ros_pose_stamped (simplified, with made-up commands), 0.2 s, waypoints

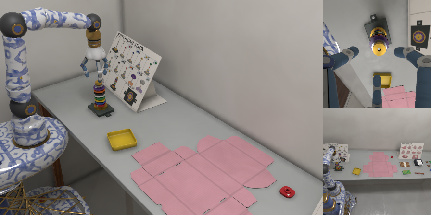R 407 -10 979, -1 0 -100, 68 -74 0, 75, tips 0 -47 147, 38 22 146, -38 22 146. Base. Camera -276 -1291 1719, 54 64 -54, 77 -63 2
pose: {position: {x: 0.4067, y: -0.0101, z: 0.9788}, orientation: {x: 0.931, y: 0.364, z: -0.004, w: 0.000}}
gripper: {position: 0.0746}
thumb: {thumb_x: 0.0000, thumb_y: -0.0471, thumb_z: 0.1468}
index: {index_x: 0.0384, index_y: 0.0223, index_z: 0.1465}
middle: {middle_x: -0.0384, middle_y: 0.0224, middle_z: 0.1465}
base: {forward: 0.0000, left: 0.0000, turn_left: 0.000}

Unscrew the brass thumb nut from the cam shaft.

pose: {position: {x: 0.4093, y: -0.0068, z: 0.9666}, orientation: {x: 0.951, y: 0.310, z: -0.001, w: 0.003}}
gripper: {position: 0.0546}
thumb: {thumb_x: 0.0000, thumb_y: -0.0351, thumb_z: 0.1468}
index: {index_x: 0.0284, index_y: 0.0163, index_z: 0.1465}
middle: {middle_x: -0.0284, middle_y: 0.0164, middle_z: 0.1464}
